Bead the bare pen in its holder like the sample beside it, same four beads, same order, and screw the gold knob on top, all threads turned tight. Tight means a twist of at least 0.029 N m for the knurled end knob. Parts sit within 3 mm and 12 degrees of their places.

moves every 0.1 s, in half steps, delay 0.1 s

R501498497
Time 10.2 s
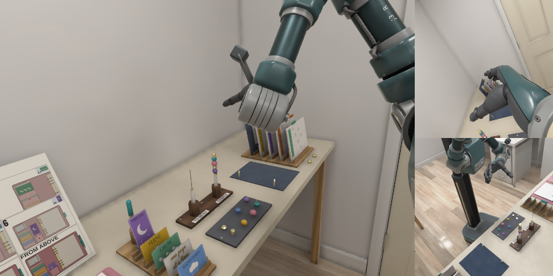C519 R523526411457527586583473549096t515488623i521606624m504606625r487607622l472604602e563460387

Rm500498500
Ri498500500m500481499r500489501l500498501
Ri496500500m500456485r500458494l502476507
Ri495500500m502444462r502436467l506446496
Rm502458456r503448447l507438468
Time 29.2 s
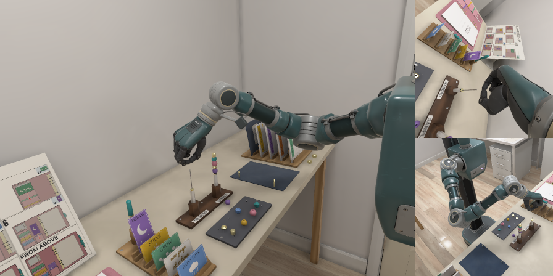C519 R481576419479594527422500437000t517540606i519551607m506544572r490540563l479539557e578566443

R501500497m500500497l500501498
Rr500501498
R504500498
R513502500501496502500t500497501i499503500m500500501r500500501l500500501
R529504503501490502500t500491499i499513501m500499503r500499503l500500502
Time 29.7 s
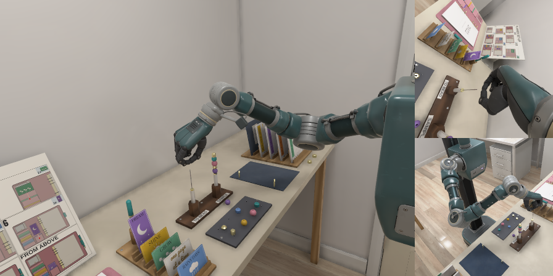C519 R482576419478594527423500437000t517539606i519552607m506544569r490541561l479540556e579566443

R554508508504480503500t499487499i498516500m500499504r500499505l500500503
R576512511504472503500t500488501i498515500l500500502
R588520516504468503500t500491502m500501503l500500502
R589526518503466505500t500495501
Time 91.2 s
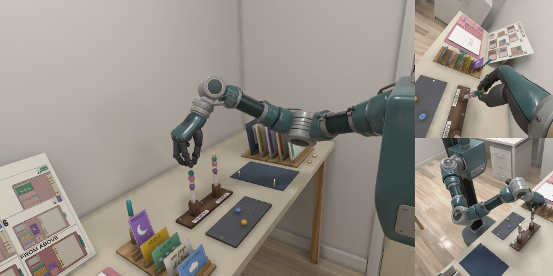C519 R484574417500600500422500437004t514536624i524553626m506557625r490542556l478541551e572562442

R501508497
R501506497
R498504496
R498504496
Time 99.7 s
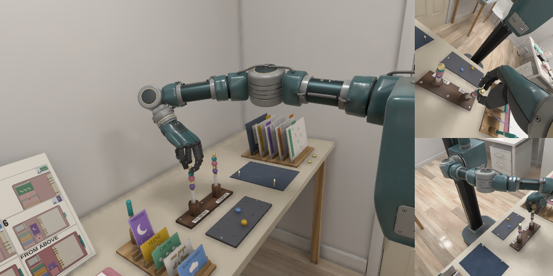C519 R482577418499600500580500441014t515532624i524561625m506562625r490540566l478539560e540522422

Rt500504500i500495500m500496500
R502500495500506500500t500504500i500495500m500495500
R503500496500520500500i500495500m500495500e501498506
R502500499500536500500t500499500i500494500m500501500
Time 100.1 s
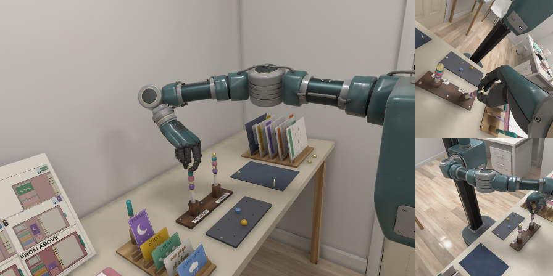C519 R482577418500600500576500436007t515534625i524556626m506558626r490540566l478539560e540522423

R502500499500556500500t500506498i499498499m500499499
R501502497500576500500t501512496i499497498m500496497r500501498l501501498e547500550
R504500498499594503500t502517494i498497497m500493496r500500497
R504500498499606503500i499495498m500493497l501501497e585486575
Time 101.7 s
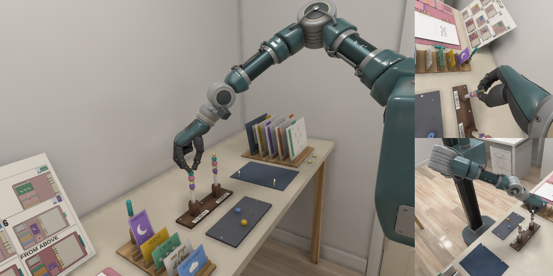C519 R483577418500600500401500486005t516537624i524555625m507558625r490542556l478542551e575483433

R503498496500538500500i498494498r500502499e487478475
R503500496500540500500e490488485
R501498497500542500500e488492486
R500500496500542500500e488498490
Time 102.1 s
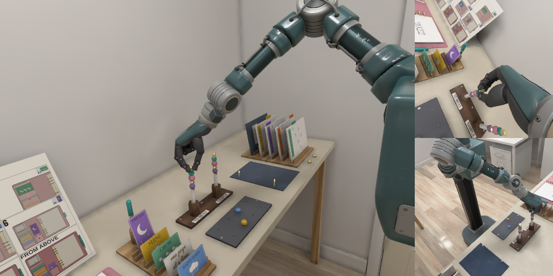C519 R483577418500600500401500514005t516537624i524555625m507558625r490543556l478542551e573479428

R501500497500542500500e492508502
R501500497500556500500e488526516
R499500498498584501500e474546523
R498500496498604501500e455564522
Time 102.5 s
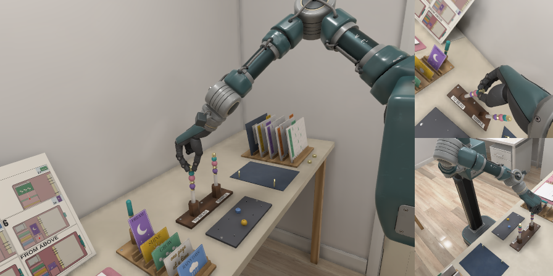C519 R483577417500600500416500554005t516537624i524555625m507558625r490543556l478542551e570483430

R499498498500610500500e436558500
R499498498500612500500e426544476
R499498498500612500500e424558477
R501498497500612500500t499512496m499492496
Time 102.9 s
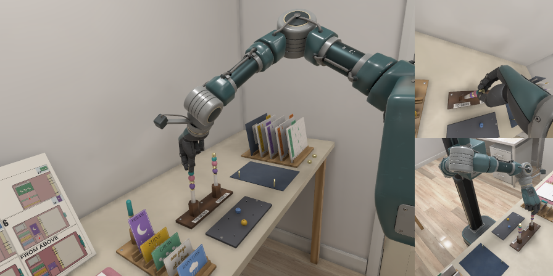C519 R482577417499600500481500598005t516537624i524555625m507558625r490543556l478542551e556495428

R503500501499612498500
R502500499500610500500
R502500499500610500500e445540457
R502500499500602500500
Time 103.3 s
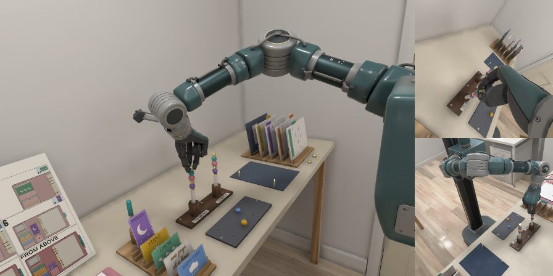C519 R483577417499600499558501582005t516537624i524555625m506558625r490543556l478542551e544504420

R501498497500590500500
R502500499500570500500e471534479
R500500500500550500500
R501500497500530500500
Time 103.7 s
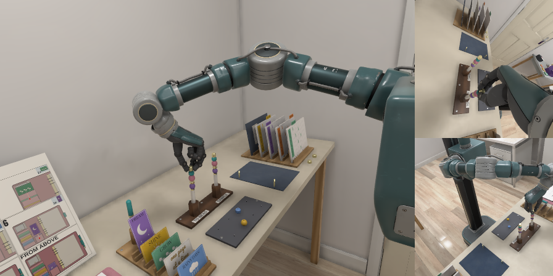C519 R482577417500600500591500541005t516537624i524555625m506558625r490543556l478542551e538510416

hold
R502500499500502500500
hold
hold
hold
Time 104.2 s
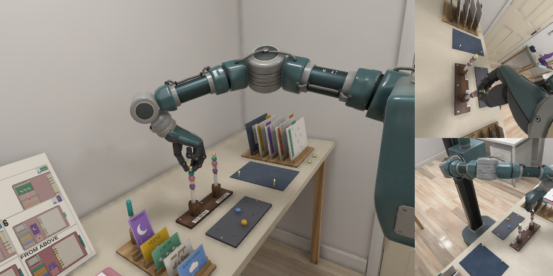C519 R482577417500600500593500536005t516537624i524555625m506558625r490543556l478542551e538511416

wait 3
Rt500506498i499497499m500496498
Rt500499500i500499500m500499500
R502500499500498500500i500501500m500501500
R502500499500494500500t500499500i500502500m500502500
R501498497500482500500t500499500i500503500m500503500
R501496497502468499500t500498500i500503500m500503500
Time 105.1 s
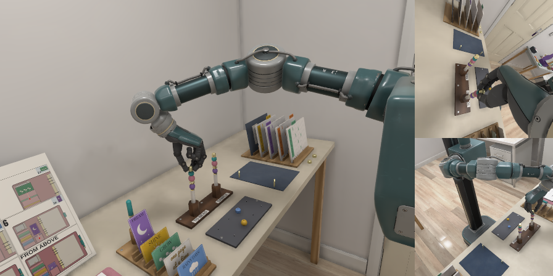C519 R482578418500600500592500539009t515534624i524556625m506560625r490543556l478542551e538510416

R503498496503446501500t500493500i500509500m500507500r500498504l501498502
R503498496500426500500m500505500l500499502e524464515
R503498496500408500500r500498507l501498505
R502498499502396499500r500500504l500499504
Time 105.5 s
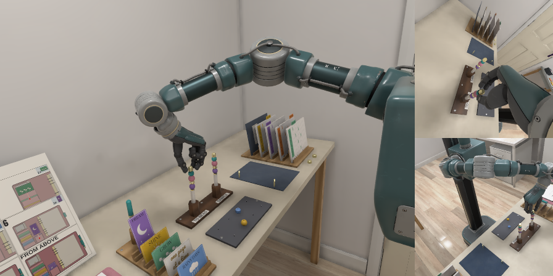C519 R483577418500600500567500574022t515528624i524565625m506566625r490541559l478541553e543503419

R503500496502390499500i500501500r500500504
R503500496502390499500r500500502l500500502e562488557
R503498496500390500500r500500502
R501498497500390500500r500500502l500500502
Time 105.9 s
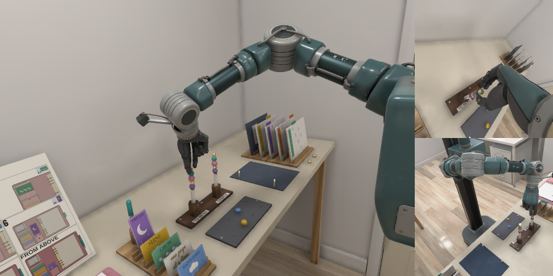C519 R483578418500600500494500600024t515527624i524566625m506566625r490541564l478539557e556499431

R501498497502390499500e581500559
R503500496502390499500r500499501
R503500496500392500500r500499501l501500501e583516553
R502500499500394500500
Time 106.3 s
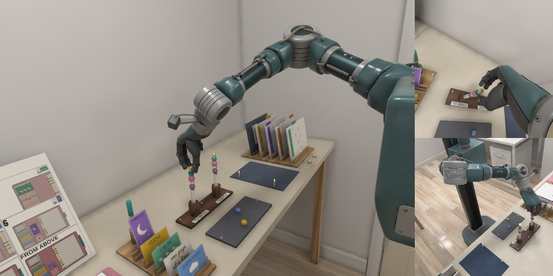C519 R483577418501600500424500565024t515527624i524566625m506566625r490541566l478539559e573501442

R500498500500406500500
R498500501500420500500e539522522
R497500499498428501500
R497500499500430500500
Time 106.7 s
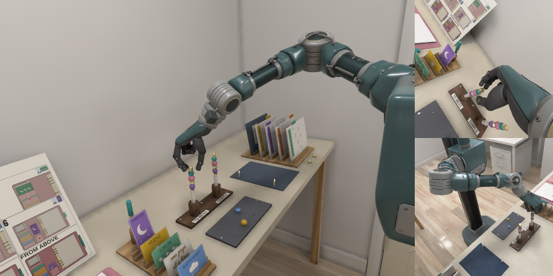C519 R483577418501600500400501505024t515527624i524566625m506566625r490540566l479539559e582505448

R500498500501432502500e510566522
R500498500501432502500e502588521
R500502500502424499500e487600514
R500502500502414499500
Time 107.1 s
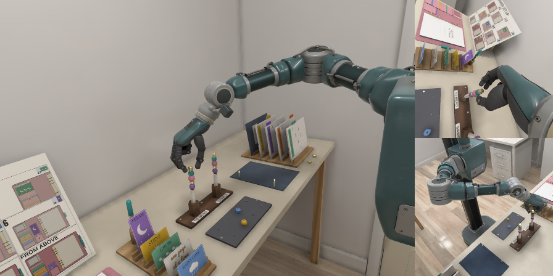C519 R483577418500600500410500457024t515527624i524566625m506566625r490540566l479539559e582521451

R499500498502406499500
R498500496502398499500
R500500496502392499500e408524459
R501500497502388499500
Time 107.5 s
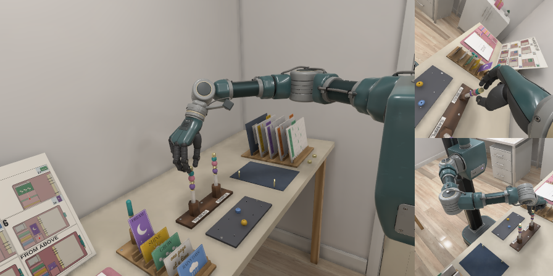C519 R483577418500600500459500409024t515527624i524566625m506566625r490540566l479539559e568530446

R499498498503388501500
R498500496504388498500
R500498496504392498500
R501498497504408498500
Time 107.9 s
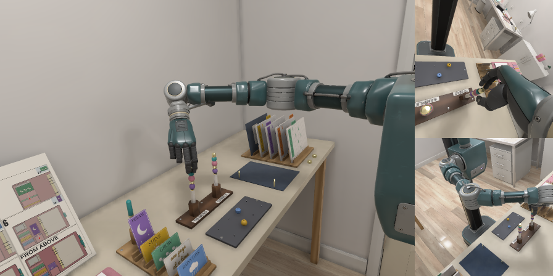C519 R482577418500600499537499407024t515527624i524566625m506566625r490540566l479539559e548531432

R502498499504426500500
R502498499504444500500e462440450
R502496499504460500500e471440459
R501496502504478500500
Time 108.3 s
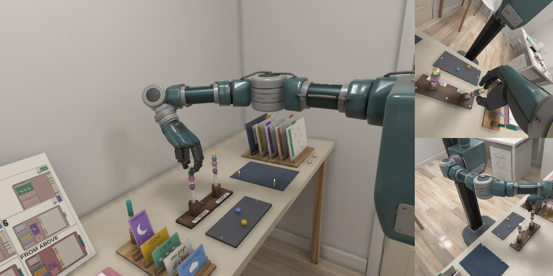C519 R482578418500600499577500436024t515527624i524566625m506566625r490540566l479539559e540522422

hold
hold
R503500496500500500500
hold
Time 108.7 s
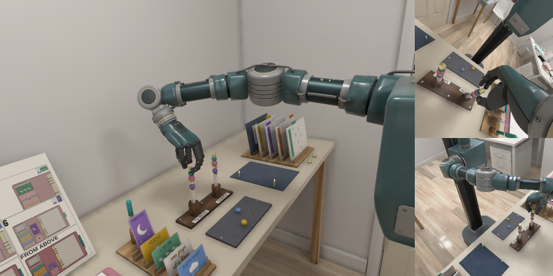C519 R482577418500600500581500441024t515527624i524566625m506566625r490540566l479539559e540521421

Rt500503500i500498500m500498500
R500498496t500505500i500496500m500495500
R502498495500502500500t500505500i500496500
R502498495t500505500i500495500m500495500
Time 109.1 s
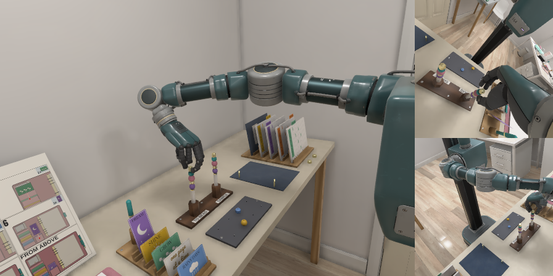C519 R482577418500600500581500441018t515530624i524564625m506563625r490540566l479539559e540521421

R503498496500504500500t500504500i500495500m500495500
Rt499504500i500495500m500495500
R501500497500504500500t499504500i500495500m500495500
R501500497500516500500t499500500i500495500m500500499
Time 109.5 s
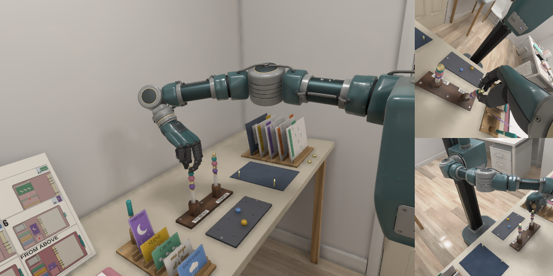C519 R482577418500600500580500440009t515534625i524558625m506558626r490540566l479539559e540521422

R503500496500530500500i500495500m500501500
R503502496500552500500t501507498i499499499m500497499e525498530
R501500497501572502500t502512496i499498498m500494498r500500497l500500498
R502500499499590503500i499499499m500493498
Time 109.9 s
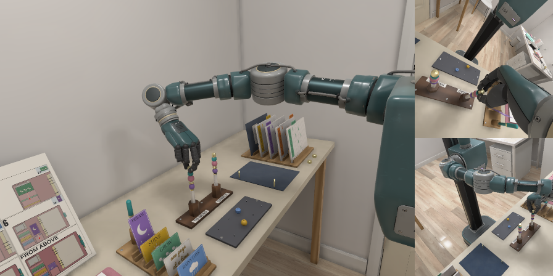C519 R482577418500600500560500420007t515535625i524555625m506558626r490540566l479539559e545520428

R504500498498604501500t501511497i499497499m499493497r500500497l501500497
R504498498498610501500t500511497i499495499m499492497r500500497
R503498496499612503500t500513496i499494498m499491496r500500497l501500498
R503498496499612503500t500514495r500500497l500500498e600472551
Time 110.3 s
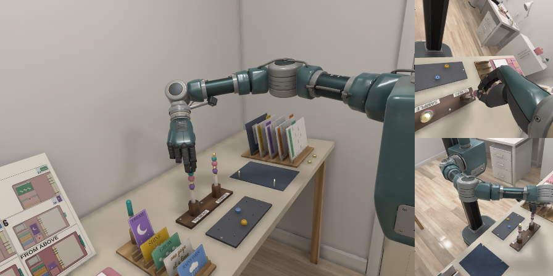C519 R483577418501600501490501400005t516536624i524555625m506557626r490540562l479539556e564519443

R503498496497612504500r500500497l500500498
R501498497497604504500l500500498e569438515
R500498496499594503500r500501497l500501498
R500498496501584502500
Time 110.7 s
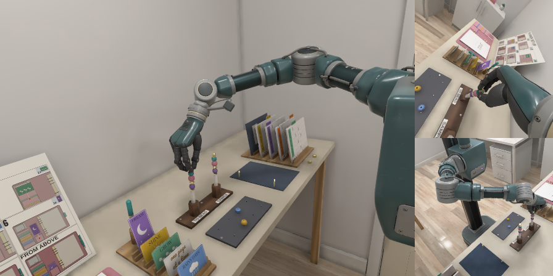C519 R483577418501600500423500436004t516537624i524555625m506557626r490540559l479540554e579506447

R502498495499568503500
R503498496498558501500r499501499l500501498e486406448
R501498497500554500500t499511496i499496498m500492496
R501498497500552500500t499509497i499497499m500493497e463412422
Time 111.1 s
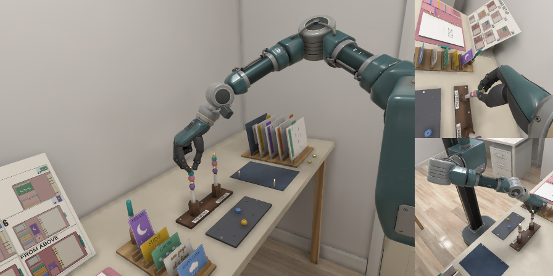C519 R483577418500600500402500479004t516537624i524555625m506557626r490541557l479541552e576486436

R503498496500546500500r500501499e477452449
R503498496499544498500e486478474
R502498499500544500500r500502499e487492484
R500500496500542500500e490500494
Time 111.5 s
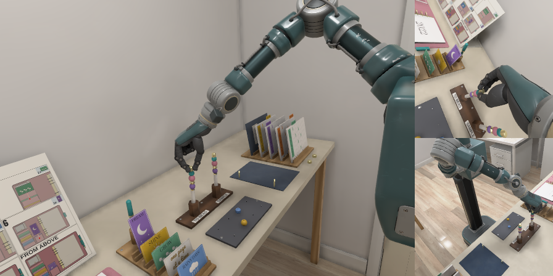C519 R483577417501600500401501512005t515536624i524556625m506557626r490542556l478541551e572478428

R500498496500544500500e492512506
R500500496500564500500e485530519
R501500497498590501500e469552523
R499498498499606503500e450566517
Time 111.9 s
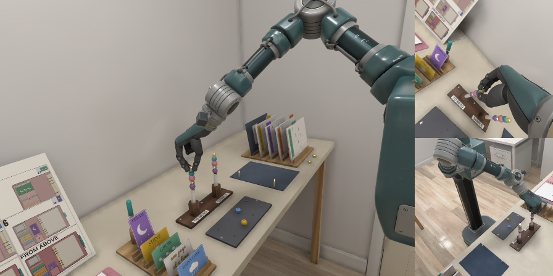C519 R483577417500600500414500551005t515536624i524555625m506557626r490543556l478541551e569484430

R499498498500612500500t499512496i499495498m500492496e432552491
R499498498500612500500t499513496m500491496e426546476
R501498497500612500500t499514496e427562478
R502500499500612500500
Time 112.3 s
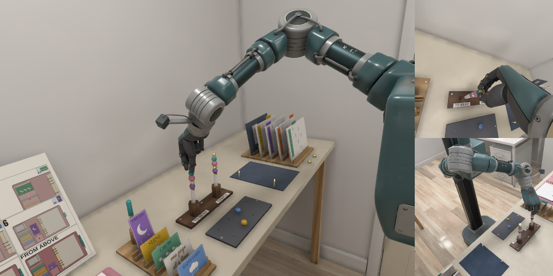C519 R482577417499600500476500597005t515536624i524555625m507557626r490543556l478541551e555496428

R502500499499612498500t500514495
R501500497499610498500e438536452
R502500499500610500500
R502498499500600500500e456536464
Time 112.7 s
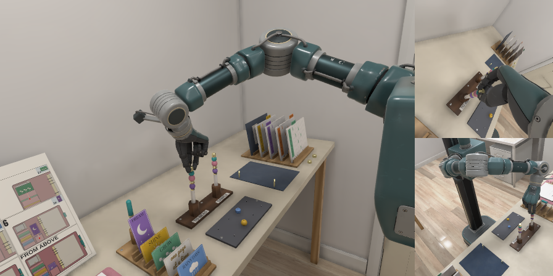C519 R483577417500600499554501584005t515536624i524555625m507557626r490543556l478541551e543504419

R500500500500584500500
R500500500500562500500
R502500499500544500500
R501498497501524502500t499512496i499497499
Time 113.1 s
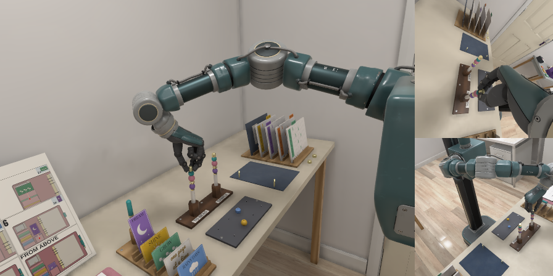C519 R482577417500600499591500542005t515536624i524555625m507557626r490543556l478541551e538510416

R501498497501510502500t499509497i499498499m499492496
hold
hold
R502500499500498500500t500509497m499494497
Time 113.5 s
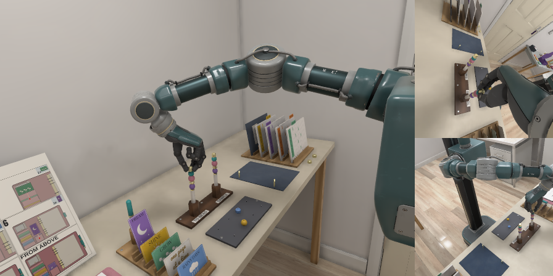C519 R482577417500600500594500535006t515535624i523555625m506557625r490543556l478541551e538511416

Rt500504499i500499500m500498499
R501498497500496500500t500499500i500501500m500501500
R501498497502494499500i500501500
R502498499502482499500t500498500i500502500m500502500
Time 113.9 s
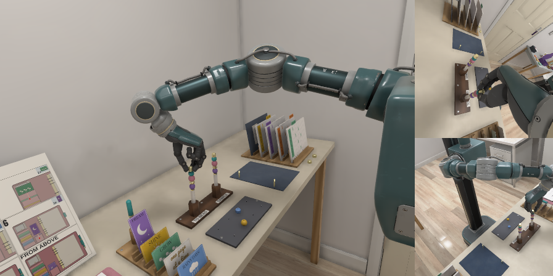C519 R482577417500600500593500537008t515534625i524556625m506558626r490543556l478541551e538511416

R500500500500468500500t500498500i500503500m500502500
R500500500500446500500t500496500i500505500m500505500e513476507
R501500497502426499500t500494500i500508500m500507500r500500503l501498503
R503496496502408499500r500498506l500498505
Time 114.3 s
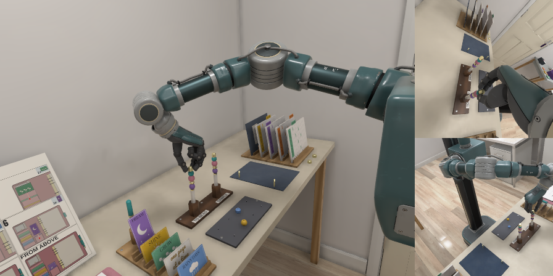C519 R482578418500600500578500563015t515531625i524560625m506562626r490543556l478541551e541506418

R503498496500396500500t500497500r500496505l500499504e545458533
R504498498500390500500r500498505l500499502
R503500496502390499500i500501501r500501503l500500502e563490559
R503500496502390499500r500501504
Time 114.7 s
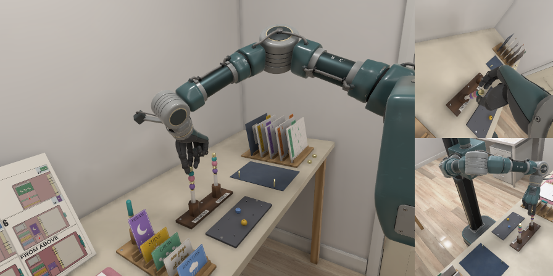C519 R483577418500600500514500599024t515527625i524565625m506567626r490540562l478539555e552499427

R501500497500390500500i500501500r500500502l501500502
R501496497500390500500l501500502e581498559
R503498496502390499500r500499501
R503500496502392499500l500500502e582516552
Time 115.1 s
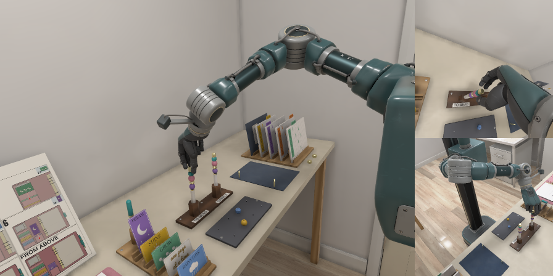C519 R483577418500600500438500579024t515527625i524566625m506567626r490541565l479539558e568500440

R502502499500394500500
R500498500498406501500e559524534
R498498501498422501500
R497498499501428502500
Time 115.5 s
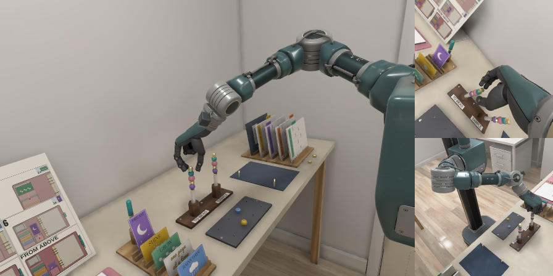C519 R483577418500600500402500518025t515527625i524567625m506567626r490540566l479539559e581504447

R498500501501430502500
R500500500500430500500e509564520
R500500500502430499500e500590521
R499502498502424499500e484600513
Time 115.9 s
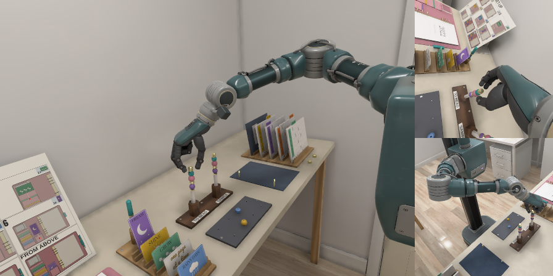C519 R483577418500600500405500468025t515527625i524567625m506567626r490540566l479539560e583516451

R500502500502416499500
R499500498502408499500
R498498496503398501500
R500500496502390499500
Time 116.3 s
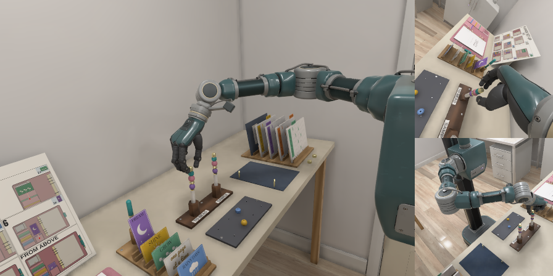C519 R483577418500600500442500419025t515527625i524567625m506567626r490540566l479539560e573529449

R501500497502388499500
R499500498502388499500
R499500498504388498500
R500498496504392498500
